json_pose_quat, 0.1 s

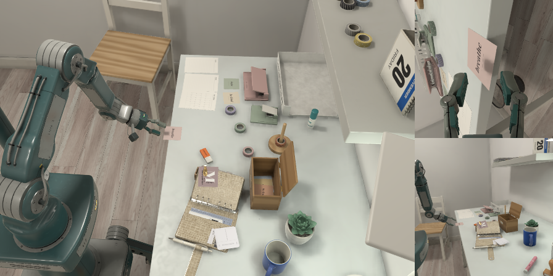R 291 448 21, 84 3 -55, -53 -16 -83, 36. Base. Camera 532 -438 1108, -4 62 -78, 100 7 0
{"arm": {"position": [0.291, 0.448, 0.021], "rotation": [0.319, -0.675, 0.563, -0.354], "gripper": 0.036}, "base": [0.000, 0.000, 0.000]}

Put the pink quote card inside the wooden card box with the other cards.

{"arm": {"position": [0.302, 0.446, 0.007], "rotation": [0.342, -0.630, 0.606, -0.345]}}
